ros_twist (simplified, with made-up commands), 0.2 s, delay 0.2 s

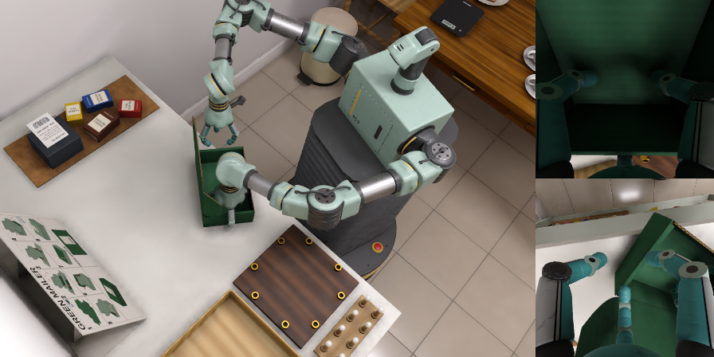R 481 -238 101, 3 9 -100, 35 93 10, 57, tips 0 -34 147, 33 19 147, -32 18 147. L 554 -27 18, 2 5 -100, -98 -18 -3, 76, tips 0 45 146, 39 -24 145, -41 -23 147. Base. Camera 953 569 1489, -33 -38 -86, -86 50 11

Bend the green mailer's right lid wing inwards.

right_twist: {linear: {x: 0.081, y: -0.142, z: 0.110}, angular: {x: 0.70, y: -0.01, z: 0.00}}
right_gripper: {position: 0.019}
right_thumb: {thumb_x: 0.000, thumb_y: 0.021, thumb_z: 0.000}
right_index: {index_x: -0.034, index_y: -0.024, index_z: 0.001}
right_middle: {middle_x: 0.034, middle_y: -0.019, middle_z: 0.001}
left_twist: {linear: {x: 0.000, y: 0.000, z: 0.000}, angular: {x: 0.00, y: 0.00, z: 0.00}}
left_gripper: {position: 0.076}
left_thumb: {thumb_x: 0.000, thumb_y: 0.000, thumb_z: 0.000}
left_index: {index_x: 0.000, index_y: 0.000, index_z: 0.000}
left_middle: {middle_x: 0.000, middle_y: 0.000, middle_z: 0.000}
cmd_vel: {linear: {x: 0.000, y: 0.000}, angular: {z: 0.00}}
